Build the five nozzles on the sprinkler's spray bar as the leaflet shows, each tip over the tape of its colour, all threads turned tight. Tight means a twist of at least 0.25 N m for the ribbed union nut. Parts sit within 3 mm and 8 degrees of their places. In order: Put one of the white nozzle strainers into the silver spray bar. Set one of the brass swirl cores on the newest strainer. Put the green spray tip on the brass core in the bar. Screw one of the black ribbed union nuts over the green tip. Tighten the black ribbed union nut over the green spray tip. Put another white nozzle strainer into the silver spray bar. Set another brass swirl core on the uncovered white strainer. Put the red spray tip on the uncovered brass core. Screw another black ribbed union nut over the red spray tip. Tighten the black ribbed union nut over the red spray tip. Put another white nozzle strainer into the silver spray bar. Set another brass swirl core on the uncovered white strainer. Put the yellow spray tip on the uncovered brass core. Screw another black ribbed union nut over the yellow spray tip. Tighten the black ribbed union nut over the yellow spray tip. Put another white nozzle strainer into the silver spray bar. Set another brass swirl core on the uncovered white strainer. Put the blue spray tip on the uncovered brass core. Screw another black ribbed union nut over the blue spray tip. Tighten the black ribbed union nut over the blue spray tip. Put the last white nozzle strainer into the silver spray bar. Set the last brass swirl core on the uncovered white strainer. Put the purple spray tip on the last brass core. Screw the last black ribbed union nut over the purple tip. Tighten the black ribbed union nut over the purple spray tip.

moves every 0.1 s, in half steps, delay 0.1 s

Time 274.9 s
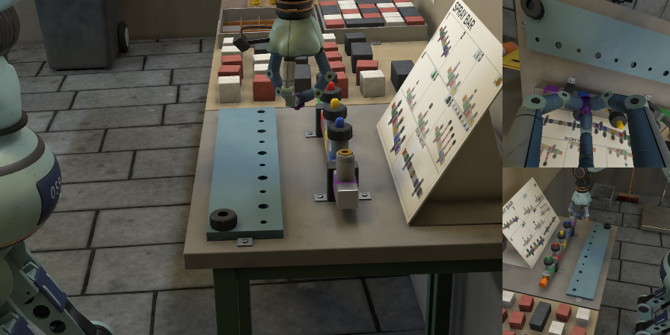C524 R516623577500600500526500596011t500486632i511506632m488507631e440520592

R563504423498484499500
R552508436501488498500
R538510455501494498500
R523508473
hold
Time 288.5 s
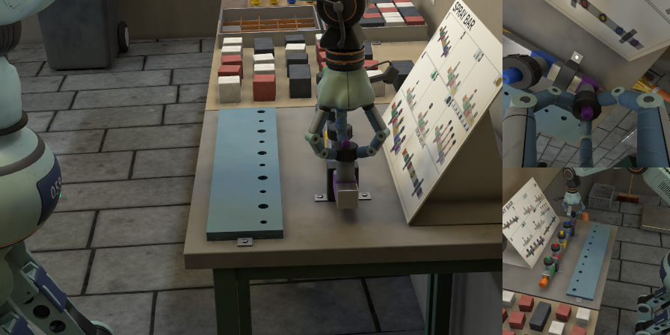C524 R532638557500600500491501400036t500474632i523513632m477513632e456540581

R501500498500606500500
R501500498500606500500
R501500498502604501500
R501500498502604501500
R501500498500606500500
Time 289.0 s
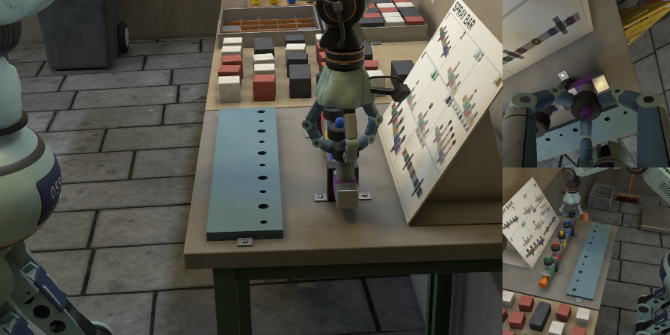C524 R532638557500600501412500453036t500474632i523513632m477513632e456540581

R501500498500598500500i490494495m512496494
R501500498502560501500
R501500498500522500500
hold
hold
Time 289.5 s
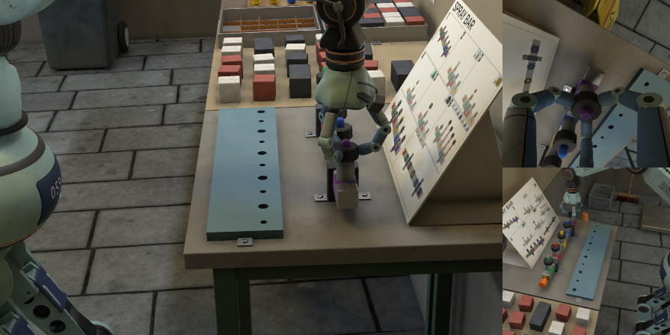C524 R533638557501600500400501509036t500474632i523513632m478514632e456540581

R501500498499492502500t500506497i492496496m508496496
R501500498499484502500t500502499i497498499m503498499
R501500498500476500500t500499500i501500500m500501500
R498500499500466500500t500496500i503501500m498502500
R498500499500438500500t500495500i504501500m497503500
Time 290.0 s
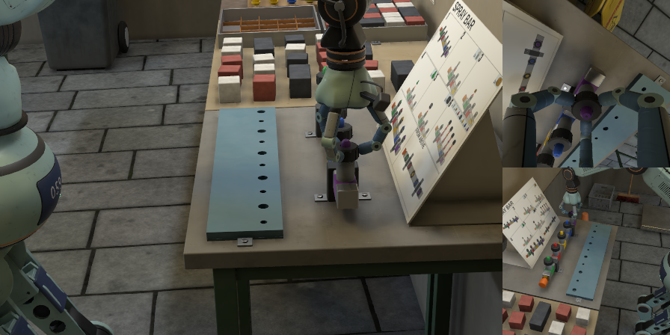C524 R533638557500600500400500497039t500473632i523514633m476514633e456540581

R500500500500408500500
R500500500500394500500i502501500
R500500500500392500500
R500500500500392500500m499500500
R500500500500394500500t500500501
